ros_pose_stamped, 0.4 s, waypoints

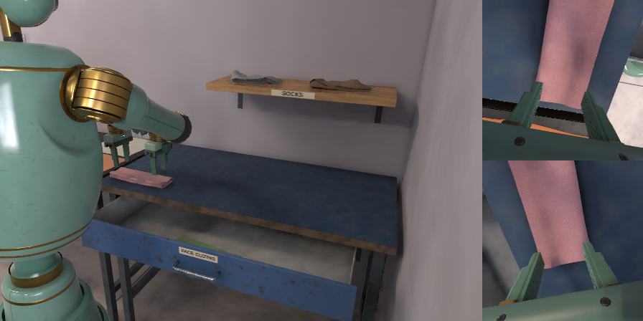R 542 -23 844, 0 5 -100, 100 -2 0, 51. L 544 155 846, 0 -5 -100, -100 2 0, 52. Base. Camera -540 -798 1390, 86 35 -36, 38 -92 2
right_pose: {position: {x: 0.5420, y: -0.0230, z: 0.8435}, orientation: {x: -0.715, y: -0.699, z: -0.017, w: 0.017}}
right_gripper: {position: 0.0513}
left_pose: {position: {x: 0.5442, y: 0.1553, z: 0.8463}, orientation: {x: 0.699, y: -0.715, z: 0.017, w: 0.018}}
left_gripper: {position: 0.0515}
base: {forward: 0.0000, left: 0.0000, turn_left: 0.000}

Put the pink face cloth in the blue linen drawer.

right_pose: {position: {x: 0.5418, y: -0.0212, z: 0.8084}, orientation: {x: -0.715, y: -0.699, z: -0.018, w: 0.017}}
left_pose: {position: {x: 0.5432, y: 0.1572, z: 0.8098}, orientation: {x: 0.699, y: -0.715, z: 0.018, w: 0.017}}
